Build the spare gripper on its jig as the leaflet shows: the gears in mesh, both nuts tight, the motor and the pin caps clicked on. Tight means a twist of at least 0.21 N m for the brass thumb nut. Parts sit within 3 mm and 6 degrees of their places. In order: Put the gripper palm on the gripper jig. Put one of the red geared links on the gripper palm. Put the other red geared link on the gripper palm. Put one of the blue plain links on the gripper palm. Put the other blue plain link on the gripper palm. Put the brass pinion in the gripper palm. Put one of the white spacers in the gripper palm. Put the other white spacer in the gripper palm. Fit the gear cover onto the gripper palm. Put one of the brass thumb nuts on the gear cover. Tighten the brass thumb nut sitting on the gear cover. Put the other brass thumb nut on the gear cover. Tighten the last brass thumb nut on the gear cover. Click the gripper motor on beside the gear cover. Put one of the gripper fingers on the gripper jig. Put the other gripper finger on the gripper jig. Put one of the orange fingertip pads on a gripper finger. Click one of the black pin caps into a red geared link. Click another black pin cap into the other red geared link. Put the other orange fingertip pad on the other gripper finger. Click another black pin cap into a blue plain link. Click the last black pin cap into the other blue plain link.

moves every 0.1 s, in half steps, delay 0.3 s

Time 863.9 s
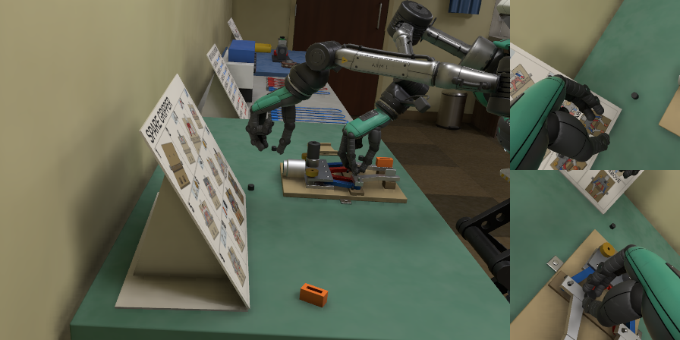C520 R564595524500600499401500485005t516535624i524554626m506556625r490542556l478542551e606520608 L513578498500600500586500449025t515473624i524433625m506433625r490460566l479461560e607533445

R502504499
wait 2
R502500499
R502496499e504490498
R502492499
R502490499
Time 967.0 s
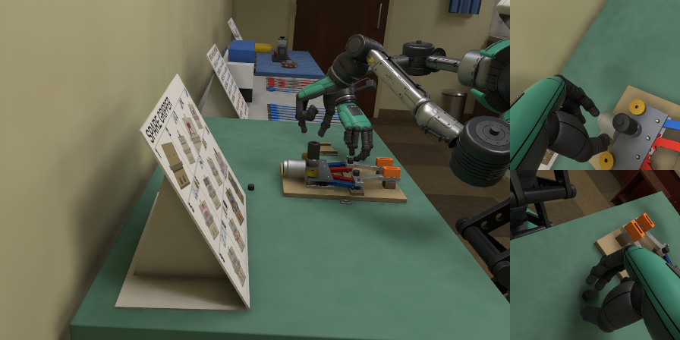C520 R576605581500600499540499408026t515526624i523567625m506567625r490540566l478539560e629548649 L538578535500600500586500449015t515474624i515431625m507457574r490460566l479461559e602562457

Rt500505500i500495500m500496500
hold
Rt500505500i500495500m500496500
Rt500504500i500495500m500495500
Rt500504500i500495500
Rt500504500i500494500m500495500
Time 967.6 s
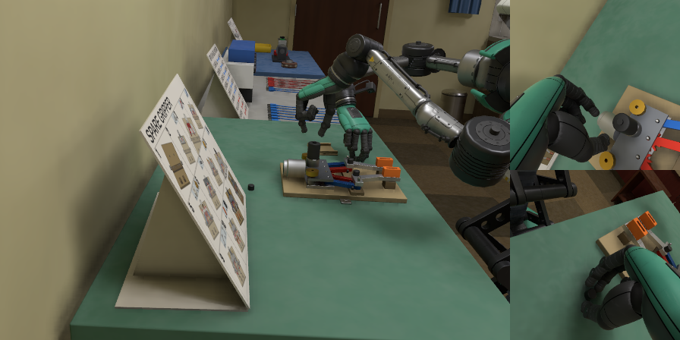C520 R576606581500600499540499408018t515530624i523563625m506564625r490540566l478539560e629548649 L538578535500600500586500449015t515474624i515431625m507457574r490460566l479461559e602562457

Rt500504500i500494500m500495500
Rt500499500i500494500m500495500
Rt500504499i500498499m500499499
Rt501510497i499498498m500498498r500500498l501501498
Rt501516495i499497498m500497498r500500497
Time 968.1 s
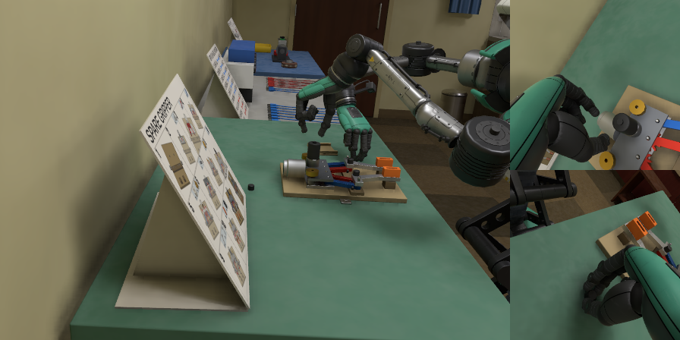C520 R576606581500600499540499408008t515534625i524556626m506558626r490540566l478539560e629548649 L538578535500600500586500449015t515474624i515431625m507457574r490460566l479461559e602562457

Rt501513495i499496498m500495497l501501497
Rt500511496i499494498m500493497r500500497
Rt500510497m500492496r500500497l501500498
Rl500500498
Rr500500497l500500498
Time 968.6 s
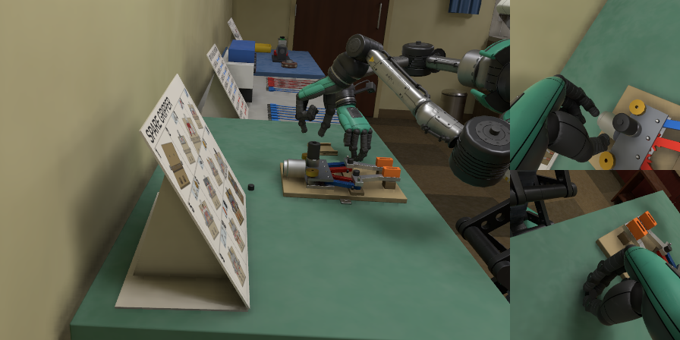C520 R576606581500600499540499408005t516537623i524555625m506559625r490540563l479540557e629548649 L538578535500600500586500449015t515474624i515431625m507457574r490460566l479461559e602562457

R500496500
R500490500i499496499r500501497l500501498e500490500
R500482500
R502472499
R502468499r500501498l500501498
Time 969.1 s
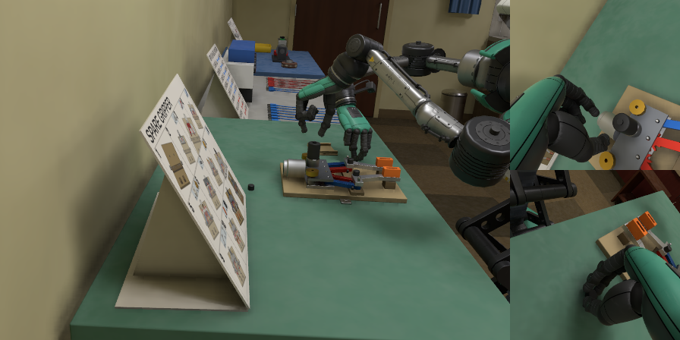C520 R575606581500600499540499408005t516536624i524554625m506559625r490540559l479540554e629548649 L538578535500600500586500449015t515474624i515431625m507457574r490460566l479461559e602562457

R500468500
R500478500
R500488500r500502499
hold
hold
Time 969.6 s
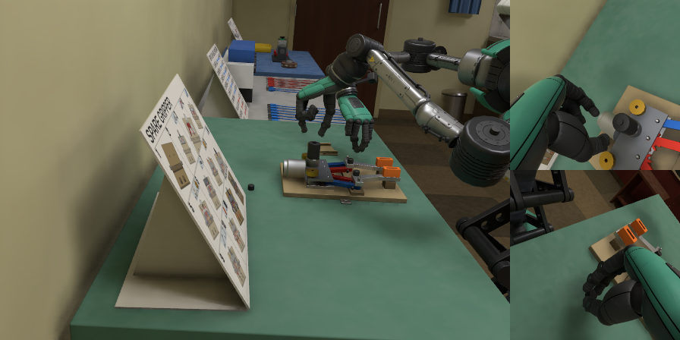C520 R576599581500600499540499408005t516536624i524554625m506559625r490542556l478542551e629546649 L538578535500600500586500449015t515474624i515431625m507457574r490460566l479461559e602562457

hold
Lt500501501i500499501m500500501
Lt500509502i500489502m499499512
Lt500522502i501477502m498487534
Lt500531499i505470499m498461546
Lt500529497i507476497m498443537
Li507486496m502452516
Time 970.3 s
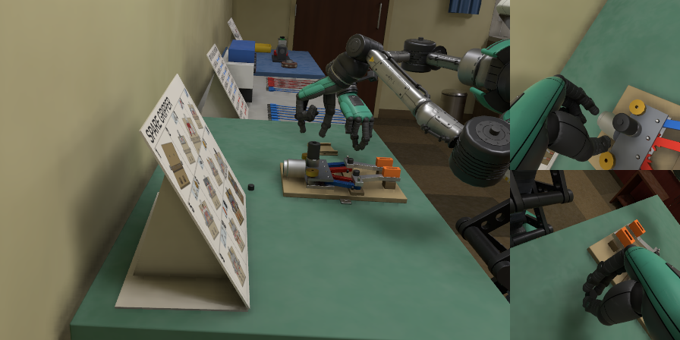C520 R576598581500600499540499408005t516536624i524554625m506559625r490543556l478542551e629545649 L538578535500600500586500449024t515479626i515424627m506457582r490460566l479461559e602562457

Lt500508498m502473502
Lm502490499
hold
hold
hold
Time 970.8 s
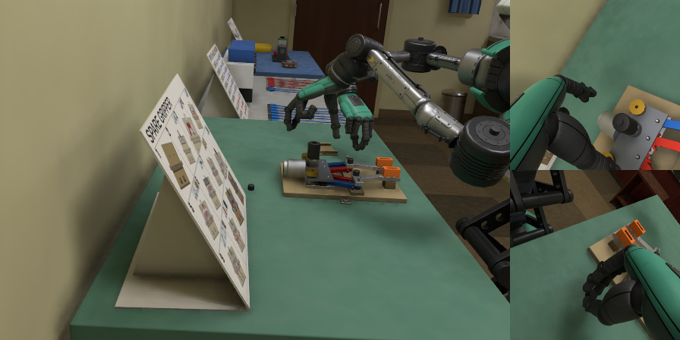C520 R576598581500600499540499408005t516536624i524554625m506559625r490543556l478542551e629545649 L538578535500600500586500449096t515512623i523398625m506396625r490460566l479461559e602562457

R498488496500508500500 Lt500495501i501503500m500506500
R496478491500520500500 Lt500489501i501509500m500511500
R491478478500538500500 Lt500488501m500512500
R488484466500552500500e515488509 Lt500487500i500505498m500512500
R483486455498562501500e511486506 Lt500488500i500506499m500512500
R481488449498568501500e511486506 Lt500487500i500511500m500512500
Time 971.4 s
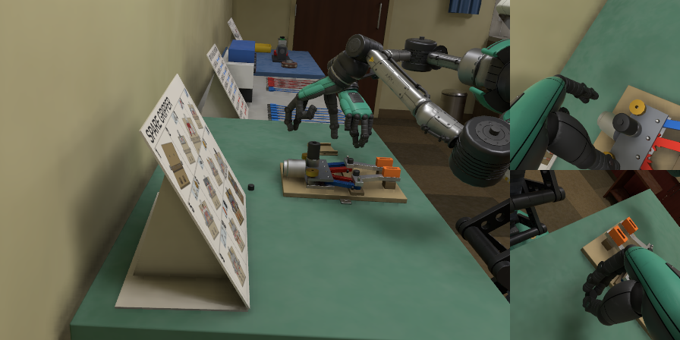C520 R575595579500600499531499405005t516536624i524554625m506559625r490543556l478542551e630545650 L538578535500600500586500449085t515504624i524406627m506402625r490460566l479461559e602562457

R480490448500572500500e505484502 Lt500487500i500512500m500512500
R480490448500572500500e496482495 Lt500489500i500511500m500512500
R480492448500572500500e490476491 Lt500490500i500512500m500512500
R479492450499570503500e482468482 Lt500491500i500512500m500505500
R481494456499562503500 Lt500496500i500506500m500505500
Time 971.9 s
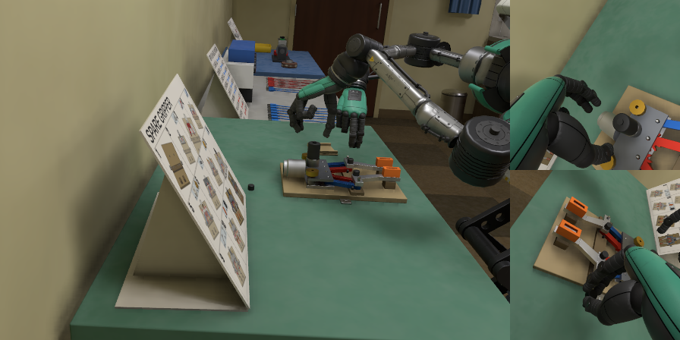C520 R570592567501600499473499404005t516536624i524554625m506559625r490543556l478542551e632541651 L538578535500600500586500449050t515485624i524420626m506421625r490460566l479461559e602562457

R485496463499552503500 Lt500497500i500504500m500504500
R489504474501536502500 Lt500500499m500501500
R493508483500522500500 Lt500495499i499504499m500502499r500500499l500500499
R497506493500512500500 Lt500501500i500501500m500501500r500499500l501500500
L501498502t500496499i500502499m500503499r500500499l500500499
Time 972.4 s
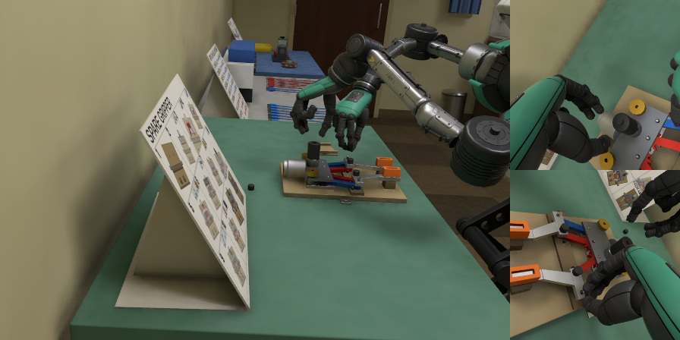C520 R565591556501600497427499432005t516536624i524554625m506559625r490543556l478542551e627535646 L538578535500600500586500449029t515476624i524432626m506432625r490460566l479461559e602562457

Lt501494499i500503499m500504499r500500497l501500498
Lt500500501i500499500m501500500r500500501l500500501
R502500499 Lt500498500i500501500m500501500r499500500l500499500
R502506499 Lt499503501i500497501m500498501r500500502l500500502
R502510499
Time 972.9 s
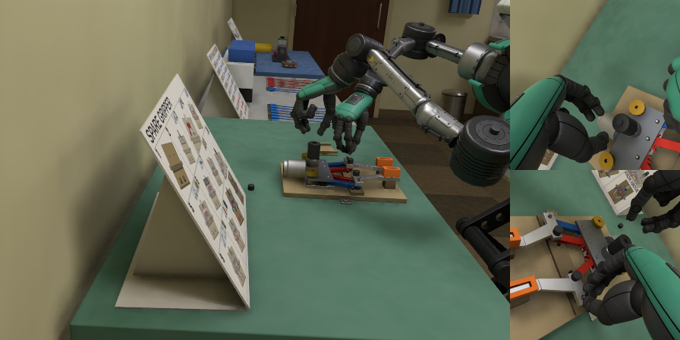C520 R565592554501600498422499437005t516536624i524554625m506559625r490543556l478542551e625534644 L538578535500600500586500449020t516470623i524436624m506435624r490460564l479461558e602562457

R502510499 Lr500500501
R500508500 Lt500501500m500499500
hold
R499502498
R501502497
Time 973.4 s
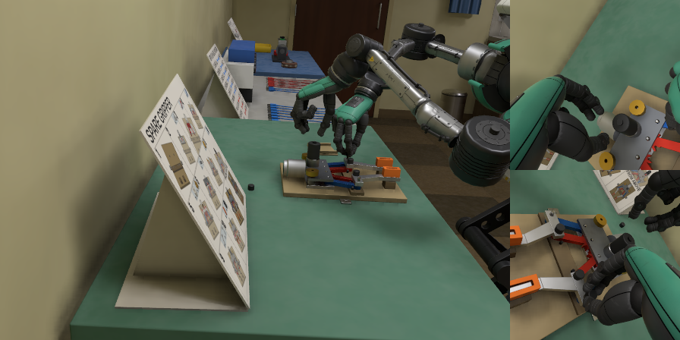C520 R565594554501600498422499437005t516536624i524554625m506559625r490543556l478542551e624535644 L538578535500600500586500449025t515473624i524433625m506433625r490460566l479461560e602562457

R503502497
R504500500
R503500503
R500500504
R499502503
